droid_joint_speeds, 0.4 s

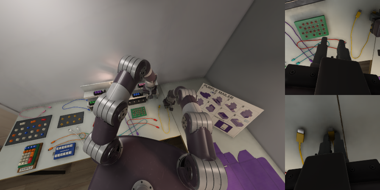R joints -10 79 12 56 2 29 -15, 557 -100 13, 6 3 -100, 39 -92 0, 11. L joints -15 41 14 89 -1 33 19, 495 70 214, 4 -1 -100, 6 -100 1, 25. Torso joints 834. Base. Camera 16 16 901, 57 13 -81, 22 -97 0

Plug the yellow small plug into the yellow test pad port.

[0.00, -0.21, 0.05, 0.17, 0.00, -0.01, -0.01, 1.00, -0.01, 0.01, 0.00, -0.01, 0.00, 0.00, 0.01, 0.74, 0.000, 0.000, 0.000, 0.000]
